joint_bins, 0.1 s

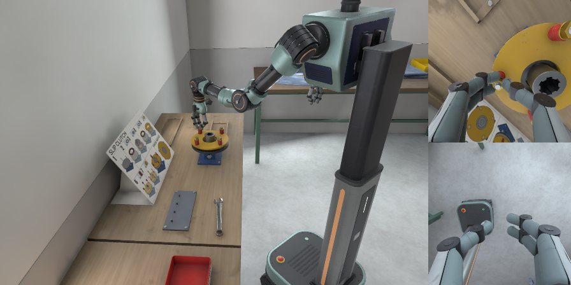R joints -8 28 121 29 -109 105, 362 -322 1040, 0 0 -100, 0 -100 0, 22, tips 0 -20 145, 12 19 146, -12 19 147. L joints 35 6 59 5 -91 0, 610 295 996, 5 1 -100, -100 -6 -5, 5, tips 0 12 144, 12 -7 145, -12 -14 146. Torso joints 931. Base. Camera -561 1053 1699, 70 -51 -50, -60 -80 -4

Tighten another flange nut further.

128 128 128 128 128 128 44 128 128 128 128 128 128 128 128 128 129 128 127 129 128 115 0 128 128 128 128 128 128 128 128 128 128 128 128 128
